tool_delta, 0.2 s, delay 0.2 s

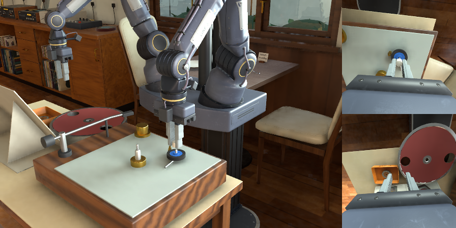R -449 397 1417, 0 100 0, 74 0 -67, 38. L -1 452 910, 0 100 0, 74 0 -67, 17. Base. Camera 593, -1 37 93, 100 3 0

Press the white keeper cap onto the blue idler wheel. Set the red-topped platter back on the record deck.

R499502501 L500502501500500500483 B500500500
